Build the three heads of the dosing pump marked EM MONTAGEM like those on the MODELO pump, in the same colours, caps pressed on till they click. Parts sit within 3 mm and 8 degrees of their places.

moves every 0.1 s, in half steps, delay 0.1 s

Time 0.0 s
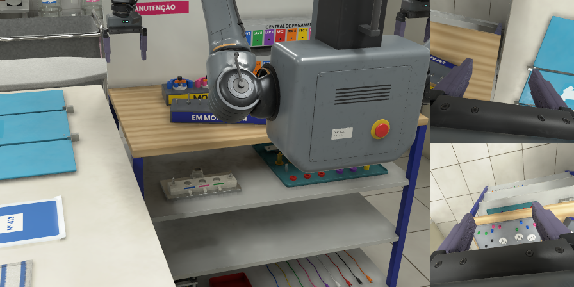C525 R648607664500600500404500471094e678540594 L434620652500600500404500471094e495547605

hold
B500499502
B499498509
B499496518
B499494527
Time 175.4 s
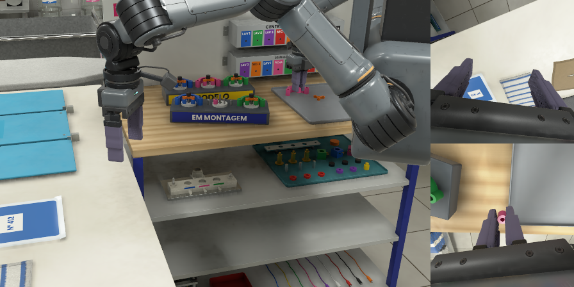C525 R570667727500600500585499553015e626557700 L456620500500600500477500403094e527547529

R396494488498476500500
R394494490500476502500
R394496490500474502500
R394498488500474502500
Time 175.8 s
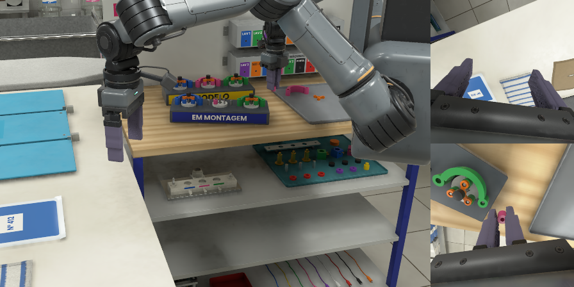C525 R547665725500600500573500568015e607559702 L456620500500600500477500403094e527547529

R394500488500474502500
R396500488500474500500
R396500488500478500500e411518484
R402500488500482502500e424532493
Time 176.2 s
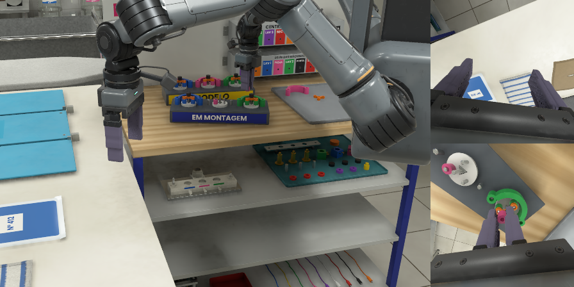C525 R524665722501600500558500581015e586561699 L456620500500600500477500403094e527547529

R426500492500488502500e442528492
R451500496500494500500e461520493
R477500498
hold
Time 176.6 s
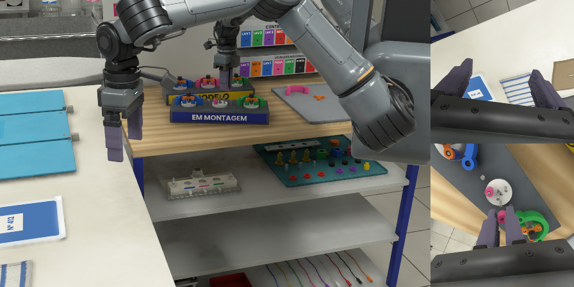C525 R509665720500600500552500585015e576566697 L456620500500600500477500403094e527547530

R500500500500500502500
hold
hold
R502514501
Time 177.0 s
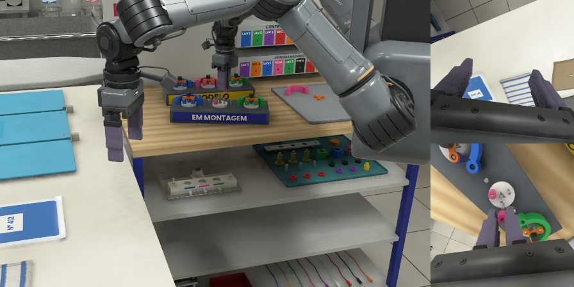C525 R509665720500600500552500585015e577566697 L456620500500600500477500403094e527547530

R504528501
R504530499
R500526498
R500526500
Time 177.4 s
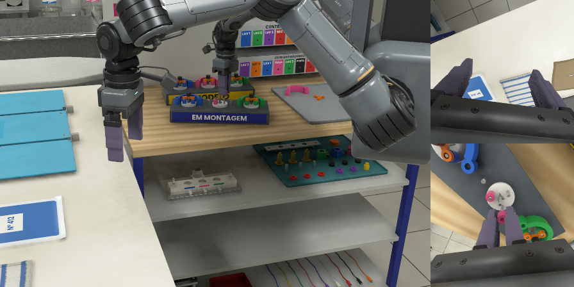C525 R509670720500600500552500585015e576568699 L456620500500600500477500403094e527547529

R500524500
R500524500
R500524500500500500510
R500514500500500500506
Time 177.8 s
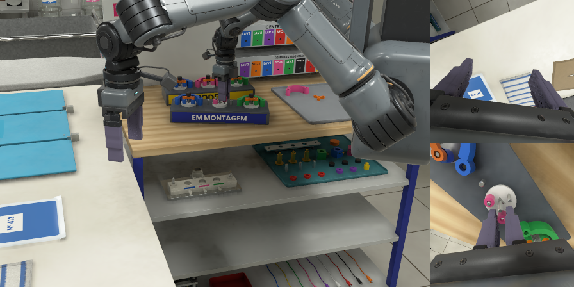C525 R509676720500600500552500585015e574571699 L456620500500600500477500403094e527547530

hold
hold
hold
hold
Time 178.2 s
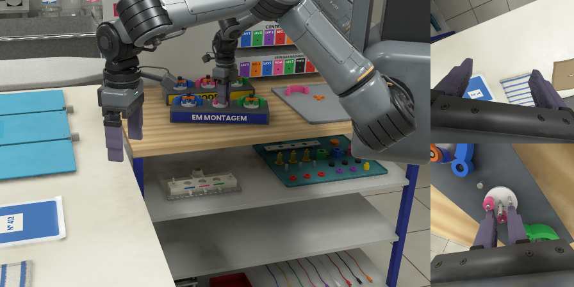C525 R509677720500600500552500585021e574571700 L456620500500600500477500403094e527547530

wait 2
R500484500
R502464501
R511442501
R526432504500504500506
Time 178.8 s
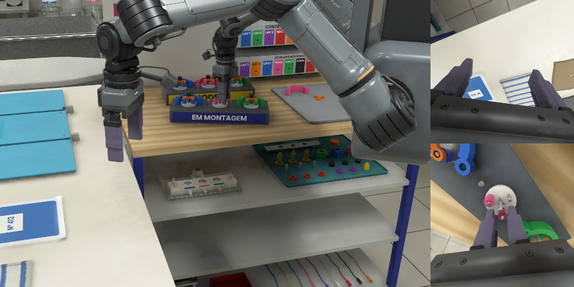C525 R510672720500600500552500585021e577567699 L456620500500600500477500403094e527547529

R560456507500510498500
R592490512500514498500
R606506510500516500500
R606508510500516500500
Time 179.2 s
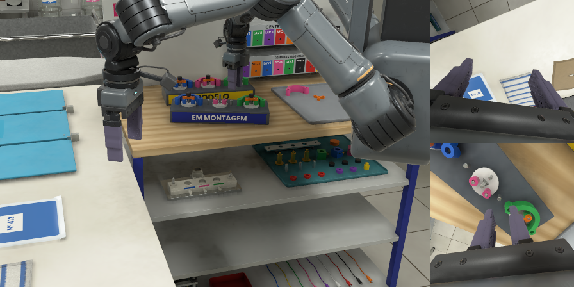C525 R525664722500600500559500581027e595564704 L456620500500600500477500403094e527547529

R606508510500516498500e604524529
R604506510500518498500e605528523
R606508512500518500500e602524511
R606508512500516500500
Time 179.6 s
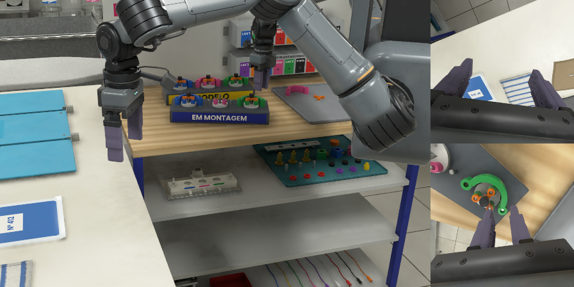C525 R548666724499600500569500573027e619569708 L456620500500600500477500403094e527547529

R604510510500516498500
R604512510500518498500
R604514512500518498500
R606516512500516500500
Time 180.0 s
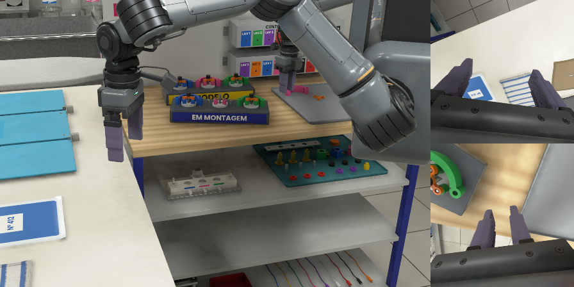C525 R571669727500600500578501563027e637568704 L456620500500600500477500403094e527547529

R606516510500516500500
R606516510500518498500
R604516510500518498500
R604514510500516500500
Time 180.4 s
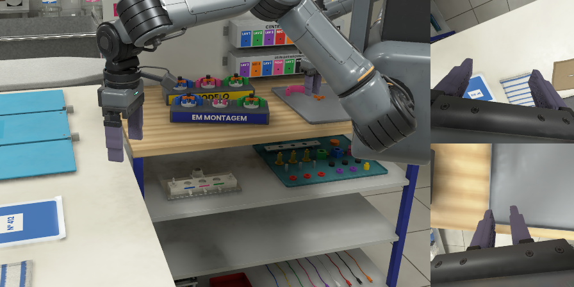C525 R594672729500600499585500552027e650562694 L456620500500600500477500403094e527547529

R604514510502516500500
R604516512502516500500
R604516512500518500500
R604516512500518500500
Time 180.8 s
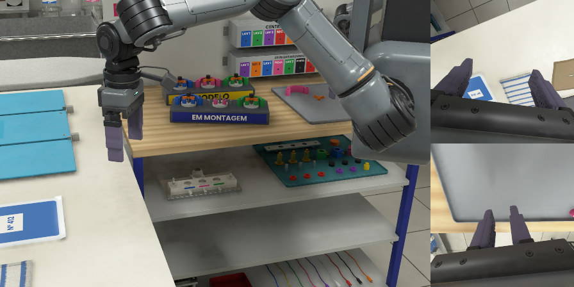C525 R617676731500600500591500541027e658560686 L456620500500600500477500403094e527547529

R602516511500516500500
R602516511500516500500
R602514511500514498500
R598514510500512498500
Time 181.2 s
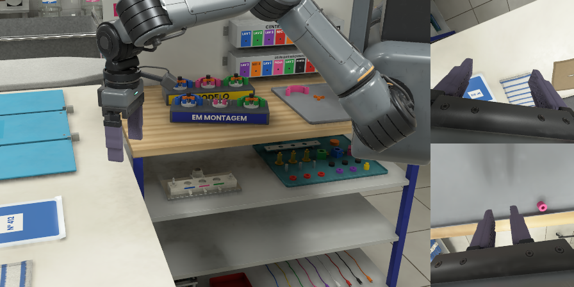C525 R640679734499600500596501529027e664560681 L456620500500600500477500403094e527547529

R574512508500508500500
R549508504502504500500
R523502502
R506500500
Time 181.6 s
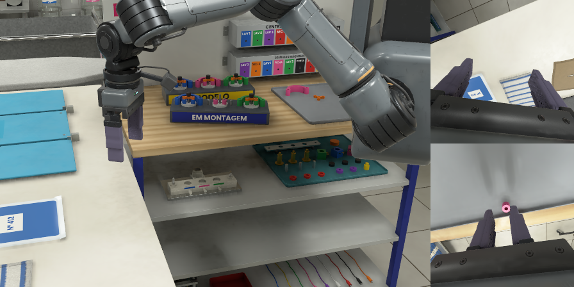C525 R655681735500600500597500524027e666560679 L456620500500600500477500403094e527547529

hold
hold
R500512500
R500526500
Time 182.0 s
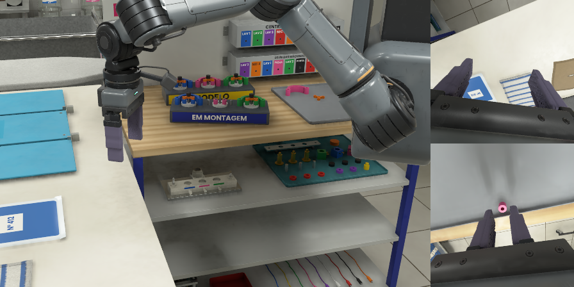C525 R655682735500600500597500525027e666561679 L456620500500600500477500403094e527547529

R500534500
R500534500
R500528500
R500520500
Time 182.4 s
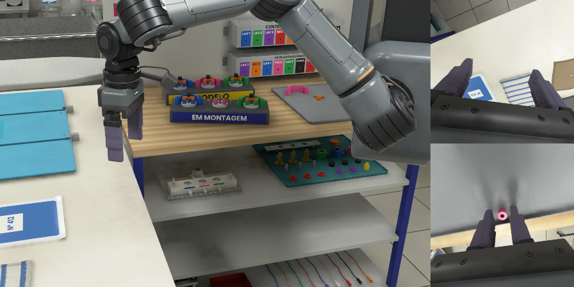C525 R655689735500600500597500525027e666565683 L456620500500600500477500403094e527547529

R498510500e505512503
hold
R500500500
R502500500500502500485
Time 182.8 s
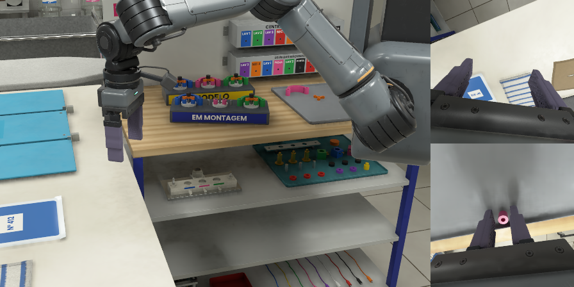C525 R654691735500600500597500525027e667566683 L456620500500600500477500403094e527547529

hold
hold
hold
hold
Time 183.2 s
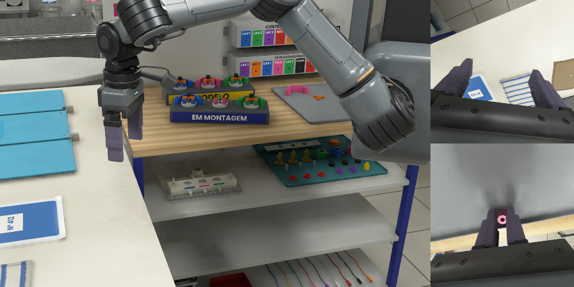C525 R655691735500600500597500524016e667566683 L456620500500600500477500403094e527547529

hold
hold
R500500500500500500496
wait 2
R500482500
R496462499
R481442499
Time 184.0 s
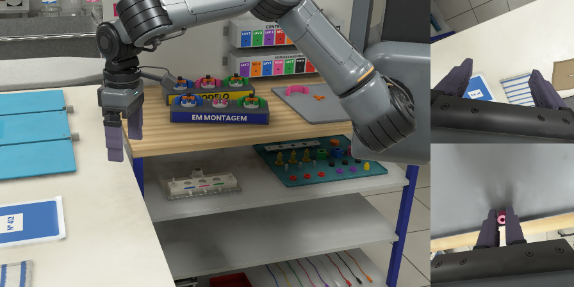C525 R654687735500600500597500524015e667564681 L456620500500600500477500403094e527547529

R460432498
R431448497498502500500
R406472495498506500500
R395486494498506500500
